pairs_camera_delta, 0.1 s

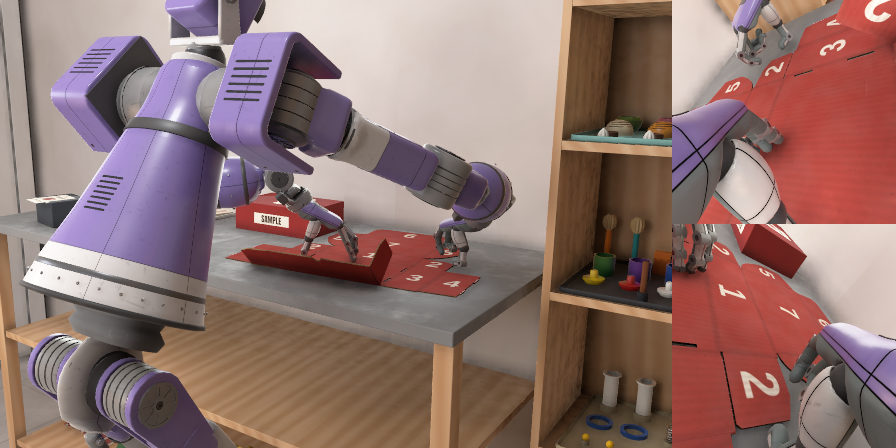R 260 87 1584, -8 93 36, -39 -36 85, 29, tips 16 17 107, 16 77 107, 6 43 74, -10 40 66. L -18 79 1606, 4 97 22, -99 6 -9, 96, tips 15 16 122, 21 -106 124, 4 -106 125, -13 -107 122. Base. Camera 433, 1 -98 -21

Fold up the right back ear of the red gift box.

R: position x=+0 y=+2 z=+1 rotation rx=-0.1 ry=-0.1 rz=-0.2 grip=+1 thumb thumb_x=+0 thumb_y=+0 thumb_z=+0 index index_x=+0 index_y=+0 index_z=+0 middle middle_x=+0 middle_y=+0 middle_z=+0 ring ring_x=+0 ring_y=+0 ring_z=+0 | L: position x=-3 y=+14 z=+1 rotation rx=-0.1 ry=+0.3 rz=+0.2 thumb thumb_x=-1 thumb_y=-4 thumb_z=+2 middle middle_x=+0 middle_y=+0 middle_z=+1 | base forward=+0 left=+0 turn_left=+0.0
